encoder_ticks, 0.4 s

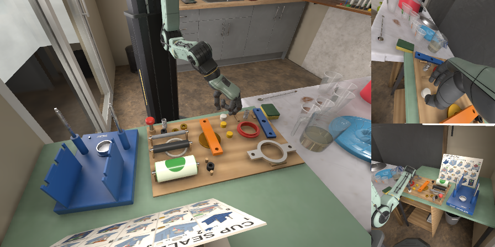R joints 17 -8 113 25 -78 -43, 485 -18 846, -1 0 -100, 89 46 -1, 37, tips 20 28 148, 31 84 150, 9 84 150, -13 48 80. Torso joints 720. Camera 851 -519 1328, -57 44 -69, 62 79 -1
2237,1956,3331,2333,1162,1557,37,20,28,148,31,84,150,9,84,150,-13,48,80,720

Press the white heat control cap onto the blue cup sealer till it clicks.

2240,1954,3323,2337,1174,1549,37,20,28,148,31,84,150,9,84,150,-14,48,79,720
